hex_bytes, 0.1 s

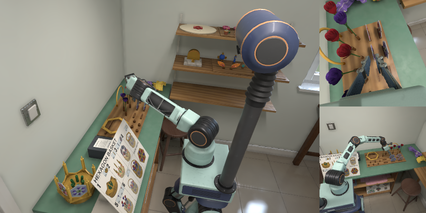R -133 853 1357, 8 87 49, 99 0 -16, 20. Base. Camera 970, 3 55 83, 100 -6 0

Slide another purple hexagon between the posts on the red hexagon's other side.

80180282E800800800DAE800800800
